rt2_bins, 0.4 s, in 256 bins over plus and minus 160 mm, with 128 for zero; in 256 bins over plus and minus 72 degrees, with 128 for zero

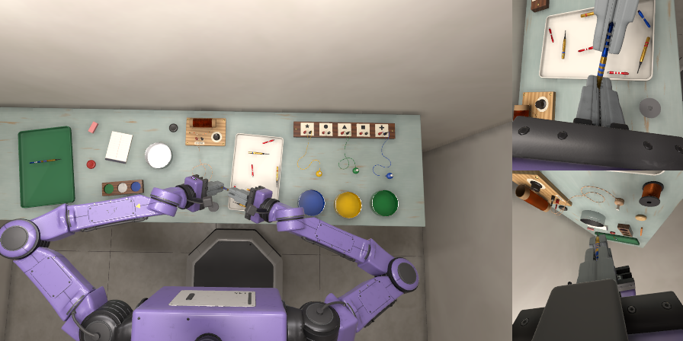R 401 -29 141, 37 78 -50, -90 18 -39, 4. L 420 22 117, 27 -60 -75, -89 14 -43, 6. Base. Camera 341 -89 1169, 13 -1 -99, 2 -100 1

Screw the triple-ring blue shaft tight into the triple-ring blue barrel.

0 128 128 128 124 120 133 203 128 128 128 128 128 128 255 128 128 128
